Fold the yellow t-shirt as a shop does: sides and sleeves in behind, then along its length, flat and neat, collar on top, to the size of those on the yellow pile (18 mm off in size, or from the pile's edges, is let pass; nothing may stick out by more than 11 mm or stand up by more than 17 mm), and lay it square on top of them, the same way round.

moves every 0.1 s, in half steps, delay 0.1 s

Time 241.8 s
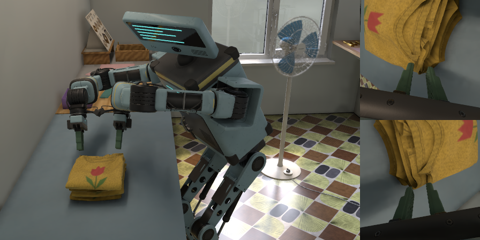C524 R401689607508585448504447415025e407648713 L438688611495585447492553585025e470620573

R500482502514500502500 L500482502516500502500
R500480502512500502500 L500484500512500502500
R500488502512500500500 L500488502510502500500
R500492500508500500500 L500492502508502500500
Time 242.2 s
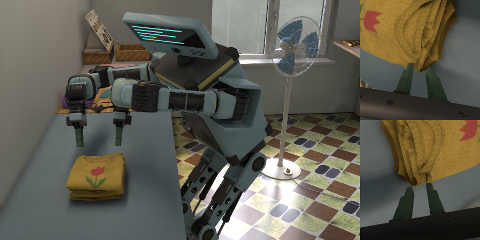C524 R401685608508589456505455411025e406644709 L438685611494589455492544589025e472618568

R498494500 L500494500504500500500
R500496500502500500500
R500498500
hold
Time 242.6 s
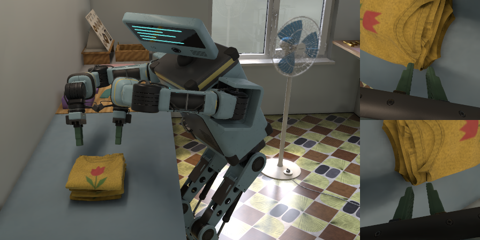C524 R401684608508591459505459409025e406643707 L438684612494591459493541591025e473617566

L500500500
hold
R500502498 L500500500502502500500
R500502496502500502500 L500502496504502500500
R500504492506500502500 L500506492506506498500
R502506490508500502500 L500508492508510498500
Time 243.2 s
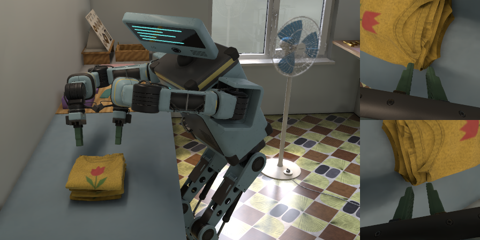C524 R401684607507591460505460409025e406643706 L438684611493591460493540592025e473617565

R502508488510500502500 L500510490510510498500
R502508486512500502500 L502510488510512498500
R502508484512500502500 L502512486512514498500
R502508484510500502500 L502510486512514498500
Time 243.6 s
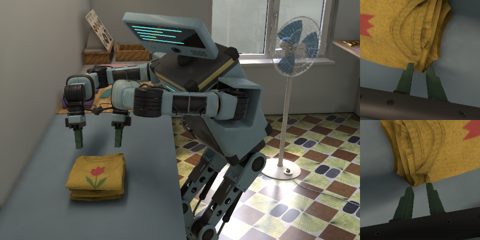C524 R401686605507594466505465406025e406642700 L438685610492594466500534594025e475619559

R502508486510500502500 L502510486512512496500
R502508486512500502500 L502510488512512496500
R502508486512500502500 L502512488512514498500
R502508486512500502500 L502510488510514498500
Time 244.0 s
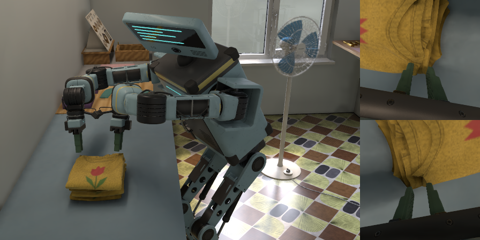C524 R402687602506596474506473404025e406640692 L439688606491596475510526596025e479622552

R500508486510500502500 L500508488510512498500
R500506488508500502500 L500508490510510498500
R500504492506500502500 L502506492506506498500
R502504496 L502504496504504498500
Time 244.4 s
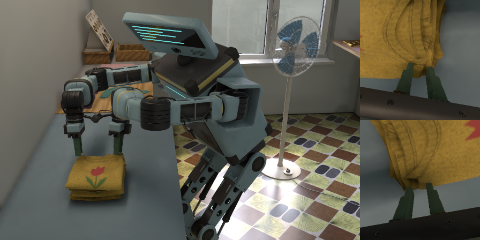C524 R402689598504598483506482402025e407639685 L439690604491598485521517596025e482624546

R500502498502500500500
hold
hold
hold
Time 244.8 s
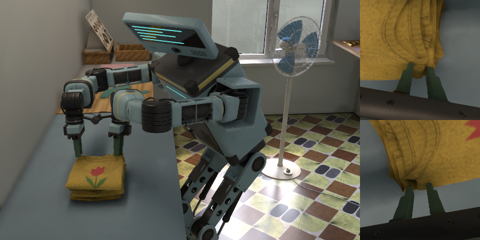C524 R402690598504599485506484401025e408639684 L439690603491599487523515596025e483625545

hold
L500502500
L500504500
L500506500
L500506500
L500504500
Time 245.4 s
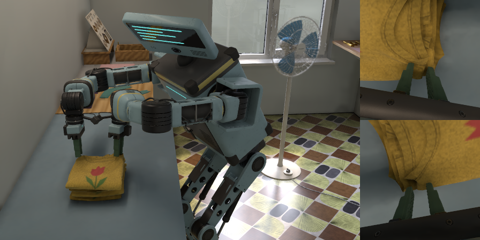C524 R402690598504599485506484401025e408639684 L439691603491599486522515596025e482625545

L500504500500500500497
L500506500
hold
L500504500
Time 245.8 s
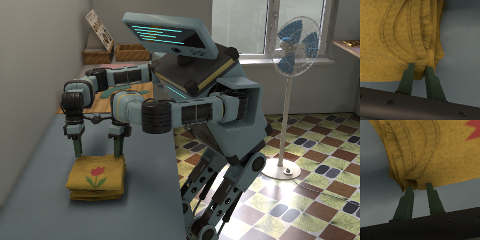C524 R402690598504599484506484401025e408639684 L439692603491599486522515596022e482626545

L500504500
L500506500
L500506500
L500504500
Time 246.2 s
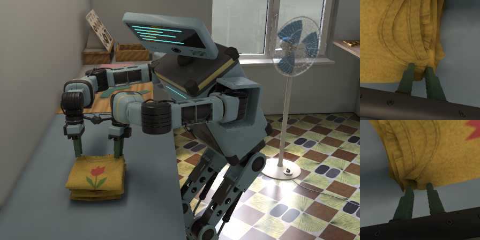C524 R402690598504599485506484401025e408639684 L439693603491599486522515596022e482626545

L500504500
L500504500
L500504500
L500504500
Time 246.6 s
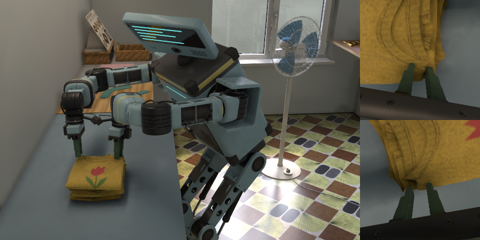C524 R402690598504599484506484401025e408639684 L439694603491599486522515596022e482627545

L500506500
L498506500
L498506500
L500500500
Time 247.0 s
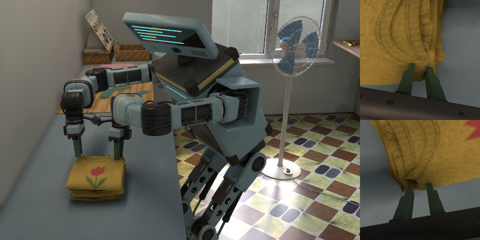C524 R402690598504599484506484401025e408639684 L439695603491599486522515596022e482627545

hold
hold
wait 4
R500502500
R500504500
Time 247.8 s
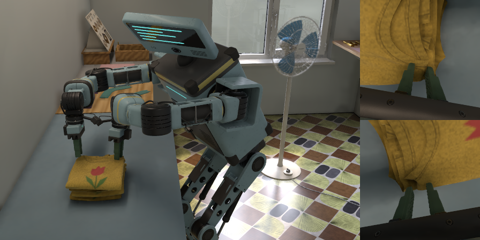C524 R402690598504599485506484401025e408639684 L439695603491599486522515596022e482627545

R500506500
R500506500
R500506500
R500504500
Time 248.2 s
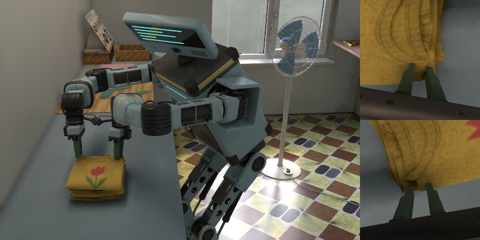C524 R402691598504599484506484401025e408640684 L439695603491599486522515596022e482627545

R500504500
R500504500
R500506500
R500506500
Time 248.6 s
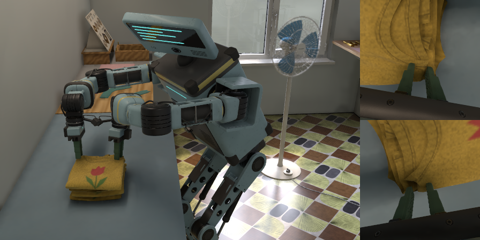C524 R402692598504599484506484401025e408640684 L439695603491599486522515596022e482627545

R500504500
R500504500
R502504500
R502504500
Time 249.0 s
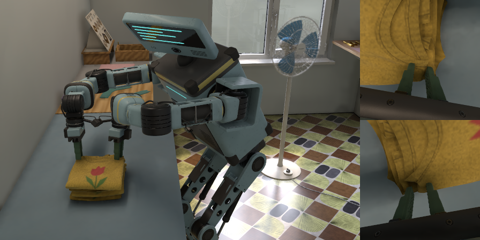C524 R402693598504599484506484401025e408641684 L439695603491599486522515596022e482627545

R500504500
R500506500
R500506500
R500504500
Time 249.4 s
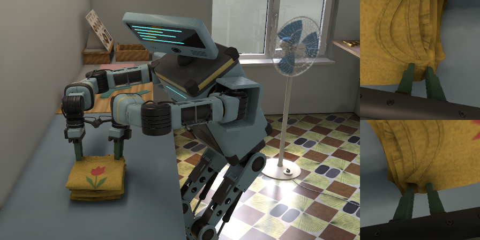C524 R402693598504599484506484401025e408641684 L439695603491599486522515596022e482627545

R500504500
R500506500
R500506500
R500504500
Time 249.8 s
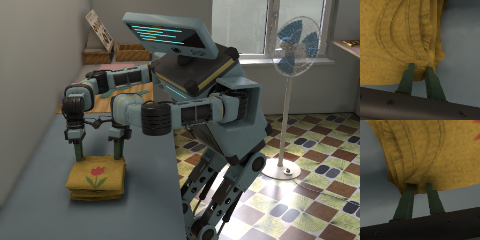C524 R402694598504599485506484401025e408642684 L439695603491599486522515596022e482627545

R500504500
R500506500
R500506500
R500506500
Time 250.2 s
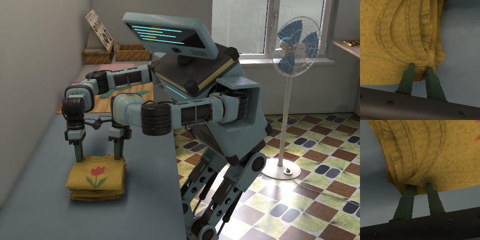C524 R402696598504599484506484401025e408643684 L439695603491599486522515596022e482627545

R500500500 L500500500
hold
hold
hold
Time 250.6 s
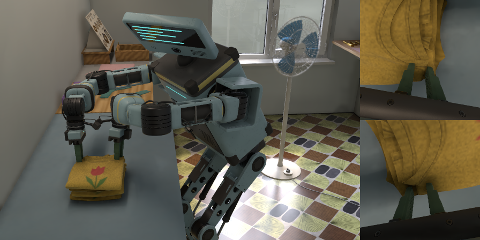C524 R402696598504599485506484401025e408643684 L439695603491599486522515596022e482627545

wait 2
R500502502500500500497 L500502502500500500497
R500502502500500500490 L500502502500500500492
R500502504 L500502504
R500502504500500500497 L500502504500500500497
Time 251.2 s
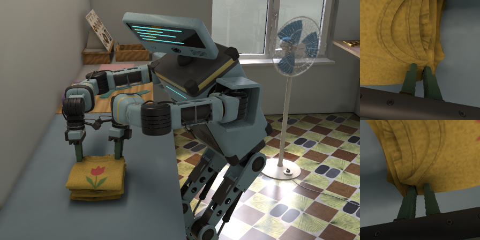C524 R402696598504599485506484401016e408643684 L439695603491599486522515596014e482627546

R500502504 L500502504
R498502504500500500497 L502500504500500500497
R498502504 L502500504
R500502504500500500497 L500502504
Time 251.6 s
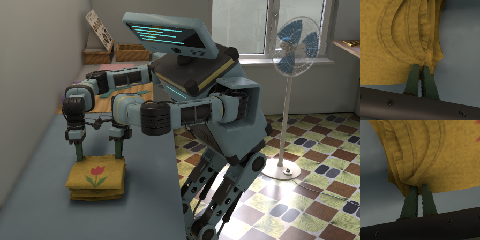C524 R402696599504599484506484401009e408643685 L439695604491599486522515596007e482627546

R500502504 L500502504
R500504506 L500502504500500500497
L500502504
R500504504 L500502504
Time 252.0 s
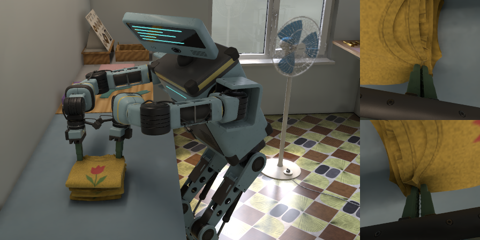C524 R402696599504599484506484402005e408643686 L439695605491599486522516596002e481627547

R498504506 L500502504
L500502504
R500504504
L500502502
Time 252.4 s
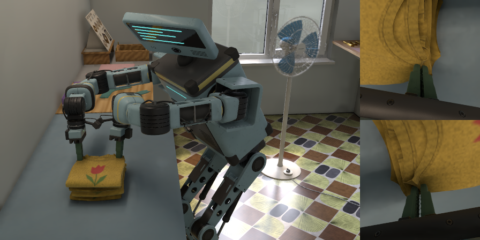C524 R402696600504599484506483402005e407643687 L439695605491599486522516596002e481628547

hold
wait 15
R500502502 L500500502
R500500504500500500500 L500498502498498500500
R500496504496500498500 L500496502496498502500
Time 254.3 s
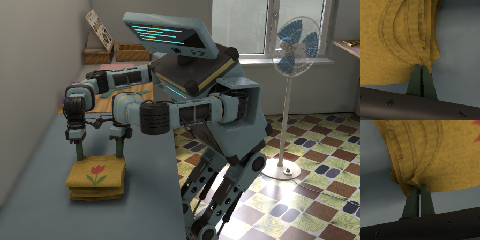C524 R402696600504599484506484402005e407643687 L439695606491599486522516596002e481628547

R498494504494500498500 L500492502492496502500
R498492502492500498500 L500492502490494502500
R500492502490500498500 L500492502490494502500
R500492504488502498500 L500494502488496502500
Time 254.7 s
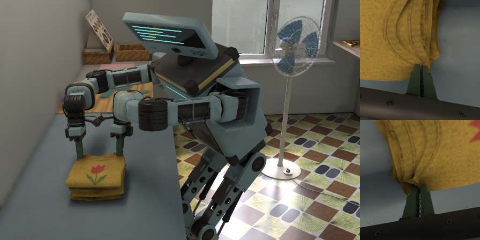C524 R402694601505598478506478403004e407643690 L440693606490597480518522596002e479626550

R500494504488500500500 L498494504488496502500
R498494504488500500500 L498494504488496502500
R500496504488500498500 L500496506488496502500
R498496506488500498495 L500496506488496502500
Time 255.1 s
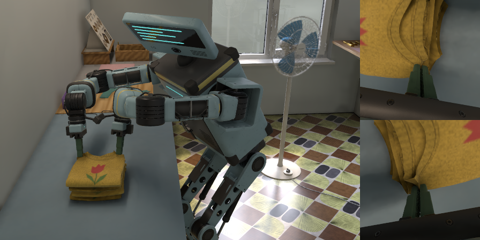C524 R402693602505595470505469405003e406645695 L439692607490595471515531594002e477624554

R500496506488500498500 L500496506488494502500
R500496506488500498500 L498496504488494500500
R500496506490500500500 L498496504488496500500
R498498506490500500500 L500498504490496502500
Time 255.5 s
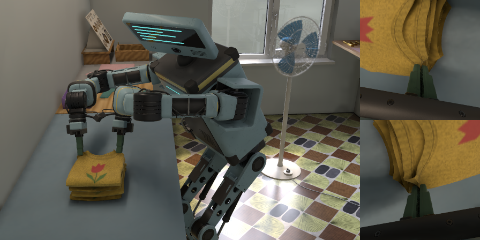C524 R402692603506592462505462408002e406647701 L439692608490592463512538592002e474622560

R500498506490500498500 L500498504490496502500
R500500504492500498500 L500500504
R500500502 L500500504496500500500
hold
